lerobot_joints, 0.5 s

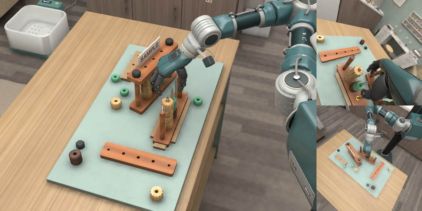R joints 78 120 -76 131 88 -53 14, 331 -415 168, 0 -1 -100, 100 1 0, 54, tips 15 13 125, 24 81 126, 6 82 125, -10 40 66, -22 39 59. Torso joints 629. Base. Camera 553 494 1064, -14 -68 -72, -98 20 0
{"j1.pos": 78.3, "j2.pos": 120.5, "j3.pos": -75.6, "j4.pos": 131.0, "j5.pos": 88.5, "j6.pos": -52.9, "j7.pos": 13.6, "grip.pos": 56, "thumb_x.pos": 15.0, "thumb_y.pos": 12.5, "thumb_z.pos": 124.6, "index_x.pos": 23.7, "index_y.pos": 81.5, "index_z.pos": 125.7, "middle_x.pos": 6.0, "middle_y.pos": 82.0, "middle_z.pos": 125.4, "ring_x.pos": -10.2, "ring_y.pos": 40.2, "ring_z.pos": 66.1, "little_x.pos": -21.8, "little_y.pos": 39.5, "little_z.pos": 59.2, "t1.pos": 628.6, "forward.pos": 0.0, "left.pos": 0.0, "turn_left.pos": 0.0}

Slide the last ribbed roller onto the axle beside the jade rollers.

{"j1.pos": 75.0, "j2.pos": 101.5, "j3.pos": -61.1, "j4.pos": 122.5, "j5.pos": 85.8, "j6.pos": -66.2, "j7.pos": 23.4, "grip.pos": 59, "thumb_x.pos": 15.1, "thumb_y.pos": 11.0, "thumb_z.pos": 124.5, "index_x.pos": 23.7, "index_y.pos": 82.6, "index_z.pos": 125.7, "middle_x.pos": 6.0, "middle_y.pos": 83.3, "middle_z.pos": 125.3, "ring_x.pos": -10.2, "ring_y.pos": 40.2, "ring_z.pos": 66.2, "little_x.pos": -21.8, "little_y.pos": 39.6, "little_z.pos": 59.2, "t1.pos": 628.6, "forward.pos": -0.1, "left.pos": -0.2, "turn_left.pos": 0.0}
